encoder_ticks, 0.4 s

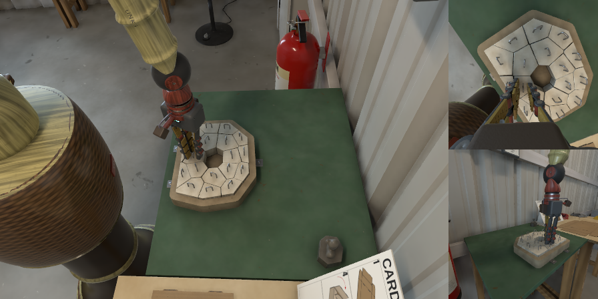R joints 1 11 52 105 -1 11 -47, 418 -6 63, 0 0 -100, 73 -68 0, 18. Torso joints 418. Base. Camera 436 -567 780, 7 60 -80, 97 -23 -9
2059,2173,2644,3247,2041,2172,1509,18,418,0,0,2048

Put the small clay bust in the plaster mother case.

2082,2124,2603,3272,2041,2237,1443,36,418,0,0,2048
